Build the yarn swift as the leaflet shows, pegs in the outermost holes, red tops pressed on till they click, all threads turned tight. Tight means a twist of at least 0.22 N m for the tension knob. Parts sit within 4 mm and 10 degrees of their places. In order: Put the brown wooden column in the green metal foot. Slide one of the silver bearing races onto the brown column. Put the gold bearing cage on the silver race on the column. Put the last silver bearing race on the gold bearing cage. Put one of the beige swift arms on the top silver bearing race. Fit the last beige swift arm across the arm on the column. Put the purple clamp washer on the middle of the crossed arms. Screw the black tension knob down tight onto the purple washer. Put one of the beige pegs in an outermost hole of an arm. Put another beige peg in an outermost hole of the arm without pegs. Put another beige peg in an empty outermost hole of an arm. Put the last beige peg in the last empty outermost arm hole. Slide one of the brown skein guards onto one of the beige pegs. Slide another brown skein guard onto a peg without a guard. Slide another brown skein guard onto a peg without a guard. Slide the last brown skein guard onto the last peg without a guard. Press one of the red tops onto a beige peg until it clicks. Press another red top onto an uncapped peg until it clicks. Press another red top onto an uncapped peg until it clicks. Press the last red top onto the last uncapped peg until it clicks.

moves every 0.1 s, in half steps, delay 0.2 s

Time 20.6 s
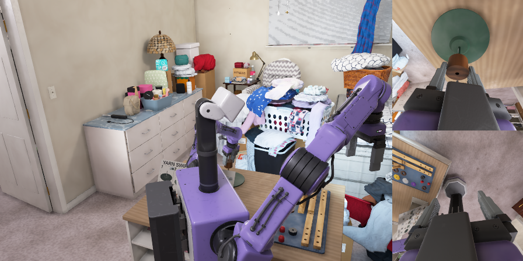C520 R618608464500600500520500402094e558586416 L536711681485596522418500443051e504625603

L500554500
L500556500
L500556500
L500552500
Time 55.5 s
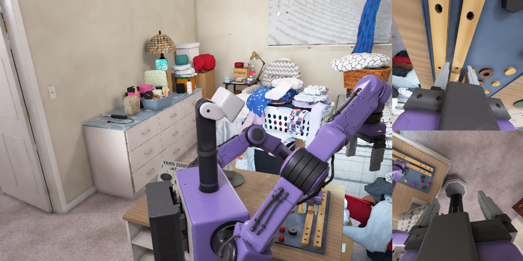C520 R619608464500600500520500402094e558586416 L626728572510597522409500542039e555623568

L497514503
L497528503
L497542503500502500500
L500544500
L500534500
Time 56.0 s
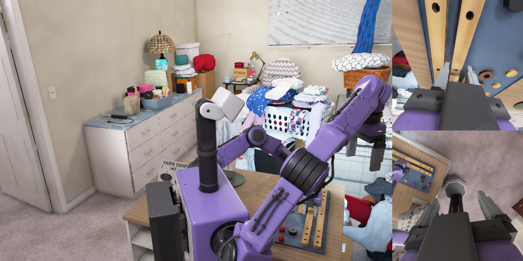C520 R618608464500600500520500402094e558586416 L625733572510597522409500542039e556625568

L500518500
hold
hold
hold
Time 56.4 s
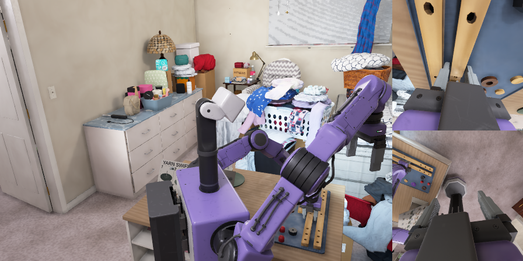C520 R619608464500600500520500402094e558586416 L626737573511597522410500543039e557628567

L500500500500500500477
hold
hold
hold
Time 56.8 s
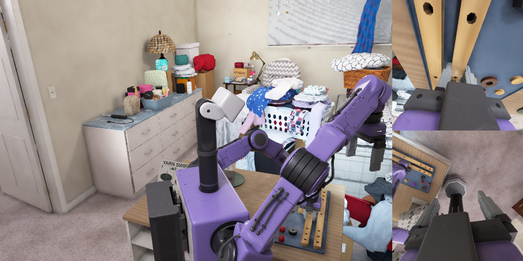C520 R619608464500600500520500402094e558586416 L625737572511597522410500543029e557628567

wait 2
L500474500
L499446501
L497410503500498500500
L494390503
L495376506500496500500
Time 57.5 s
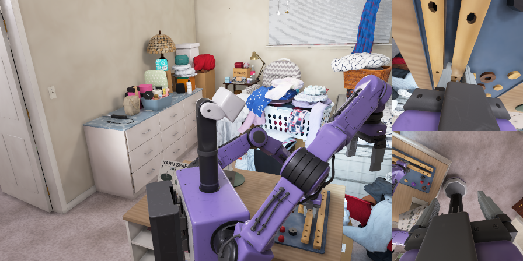C520 R619608464500600500520500402094e558586416 L625729573511597522409500542029e555622568

L492374509500496500500
L485376516500492500500e451442515
L476386529501488501500
L456418554501476501500
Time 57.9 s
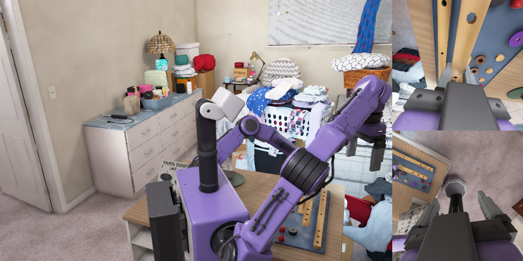C520 R619608464500600500520500402094e558586416 L624706574510597522408501540029e546610570

L435454576501466501500
L422486591500460500500
L418502596500458500500
L417508597501456501500
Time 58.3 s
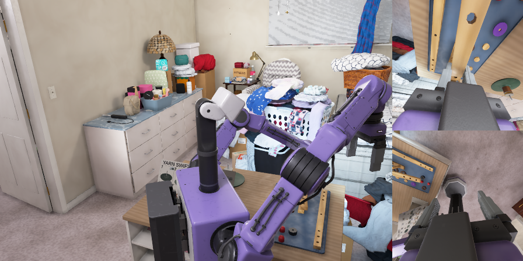C520 R619608464500600500520500402094e558586416 L613695587506597524402500521029e536603575

L416510594501456501500e453496533
L416510594501458501500
L416510594501458501500
L418508596501458501500
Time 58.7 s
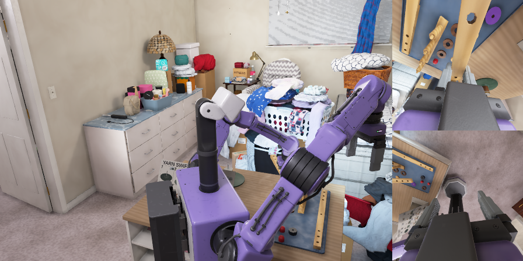C520 R619608464500600500520500402094e558586416 L598697605499597524400500494029e527602582

L416508594501456501500
L418510593500456500500
L418508593500458500500
L418510593501458501500e467516527
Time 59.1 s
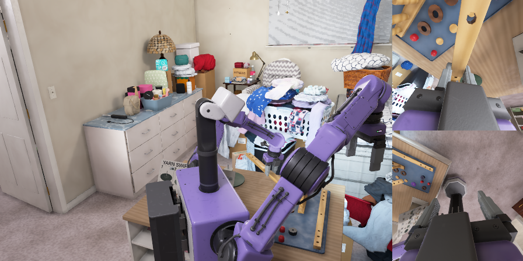C520 R619608464500600500520500402094e558586416 L581700625491597522407500462029e519602586

L418508593501458501500
L418510593501458501500
L421508593501458501500
L419510591501458501500
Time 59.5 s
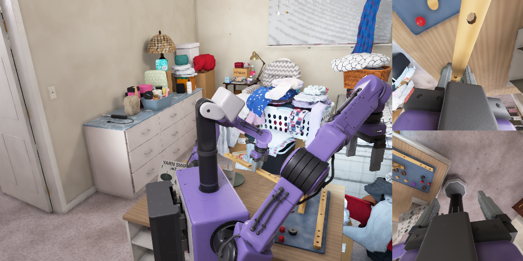C520 R619608464500600500520500402094e558586416 L567701641486597519419500441029e513606592

L419508591501458501500
L419510591501458501500
L420512590501460501500e489548530
L430514580501464501500e491550527
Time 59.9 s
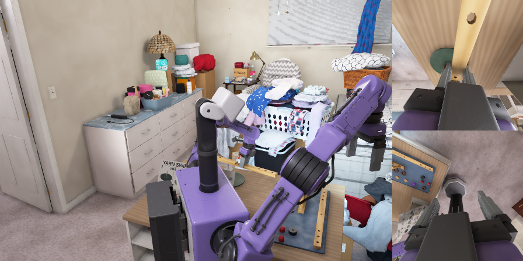C520 R619608464500600500520500402094e558586416 L552703658481597514439499421029e511612596

L443514565501470501500e495546520
L466510537503482500500e499530516
L486504515
hold
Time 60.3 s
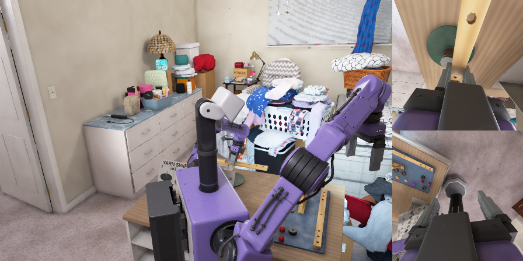C520 R618608464500600500520500402094e558586416 L541707671478597510456500410029e510621601

L500496497501500501500
hold
L501498501
L509502517504500498500
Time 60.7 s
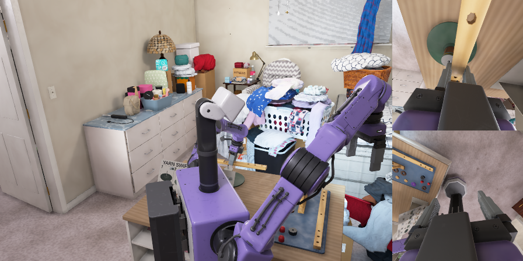C520 R619608464500600500520500402094e558586416 L541706671478597511456500410029e509621601

L514506529508502497500
L516508530511502497500
L511506521
L508504510506500500500
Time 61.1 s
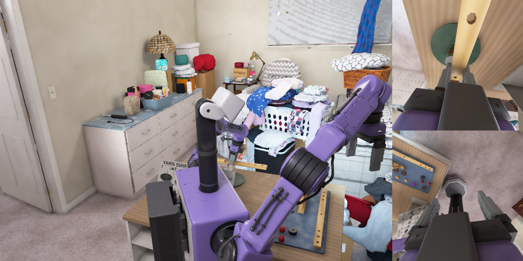C520 R619608464500600500520500402094e558586416 L543707675480597515456504410029e511623602

L503506503
L500508500
L499510499
L499512499
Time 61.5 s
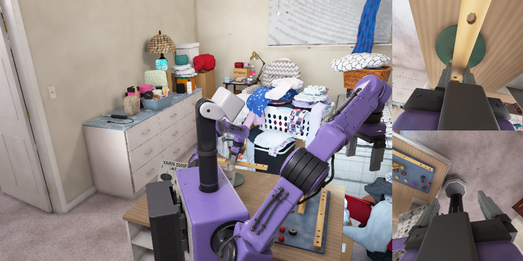C520 R619608464500600500520500402094e558586416 L544709677480596517456507411029e513625602

L498514496
L498512496
L498512496
L498510496
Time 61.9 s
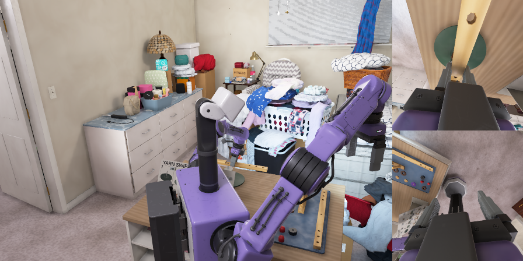C520 R619608464500600500520500402094e558586416 L544712677480596517455507411029e513625602

L498512496
L500508497496498499500
L499506499494498500500
hold
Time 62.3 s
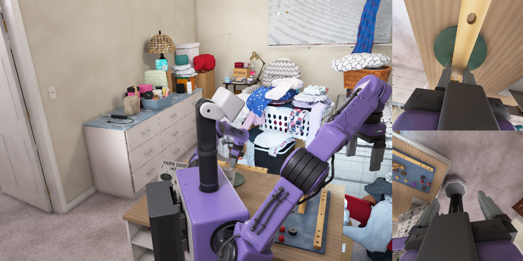C520 R619608464500600500520500402094e558586416 L544714677480596517455507411029e513627602

hold
hold
hold
L501506499494500503500
L503512500490500505500
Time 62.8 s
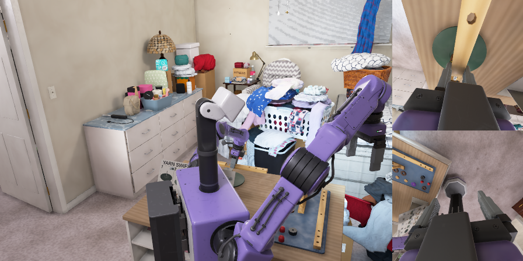C520 R619608464500600500520500402094e558586416 L544714677480597515456505411029e514628603

L501520501
L500520500
L500514500
L499506499
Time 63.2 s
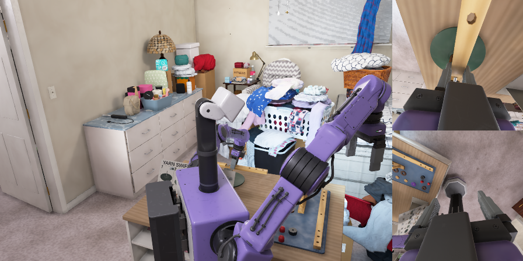C520 R619608464500600500520500402094e558586416 L544718677478597511456500410029e516634603

L499502499
hold
L500500500499500501500
L500498500
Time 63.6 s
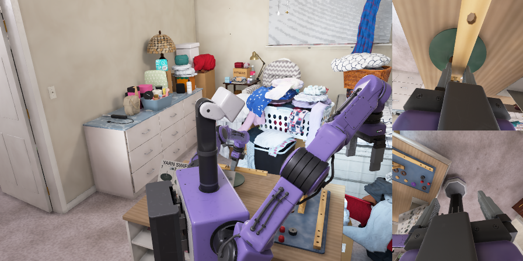C520 R619608464500600500520500402094e558586416 L544719677478597511456500410029e517634603

hold
hold
L500498500500500500510
hold
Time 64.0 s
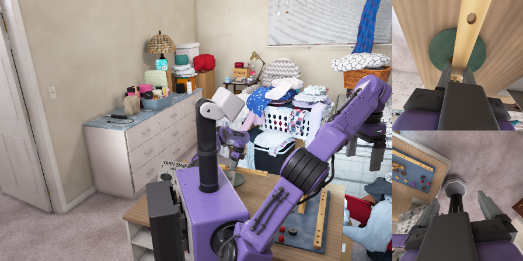C520 R619608464500600500520500402094e558586416 L544719677477597510456499410029e517635603

hold
hold
L501496499
L504476496500498500500
L511450488500494497500
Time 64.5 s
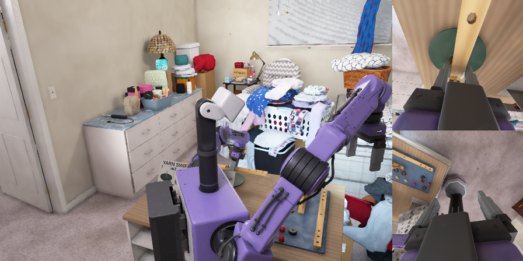C520 R619608464500600500520500402094e558586416 L544718677477597510456499410039e517635603

L531430469500486494500
L553428448497476492500
L573446429495468487500
L583472418495462485500
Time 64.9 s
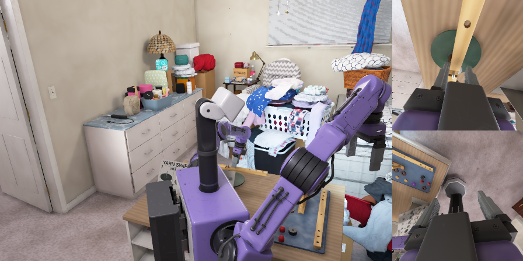C520 R618608464500600500520500402094e558586416 L549708672480598508463500407039e516626601

L588490415495460485500
L591496415495460482500
L591496415498460482500e516470479
L591496415498460482503e516470477
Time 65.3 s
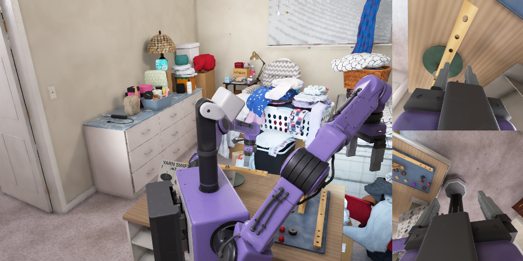C520 R619608464500600500520500402094e558586416 L565704657488599502487500401039e519618597

L591496415501460482500
L591496415501460482503
L590496417501460482500
L588496418502462483500
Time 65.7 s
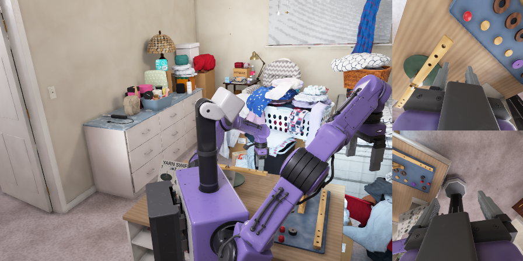C520 R619608464500600500520500402094e558586416 L584703639501600501517501401044e524612592

L590496420505462483500
L590496420508460483500
L590494420508460483500
L589494421508460483503
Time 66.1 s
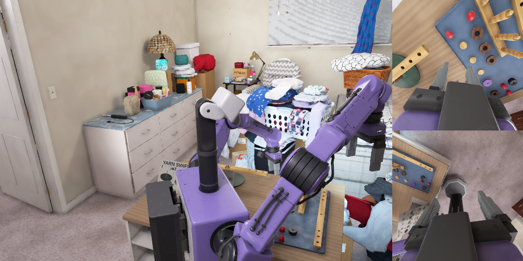C520 R618608464500600500520500402094e558586416 L599703625510599505539501408044e532607583

L587496423509462484500
L587496423509462484500
L586496421509462487500
L587494423512460487500
